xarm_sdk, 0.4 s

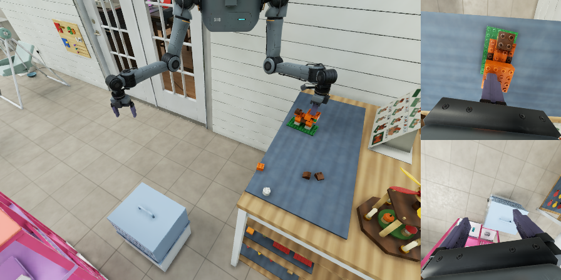R 417 -601 947, 0 0 -100, 0 100 0, 94. L 427 464 994, 1 0 -100, -82 57 0, 0. Base. Camera 1385 -20 1698, -71 -6 -70, -6 100 -2
right.set_servo_cartesian([416.7, -600.7, 946.9, 180.0, 0.1, 180.0])
right.set_gripper_position(850)
left.set_servo_cartesian([427.4, 463.9, 994.1, -179.8, 0.4, -124.9])
left.set_gripper_position(0)
base.move(0.0, 0.0, 0.0)

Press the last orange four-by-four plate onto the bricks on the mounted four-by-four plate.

right.set_servo_cartesian([414.8, -601.8, 946.8, 180.0, 0.0, 180.0])
left.set_servo_cartesian([420.2, 468.1, 997.2, -180.1, 0.0, -124.8])
left.set_gripper_position(4)
base.move(0.1, 0.0, 0.0)
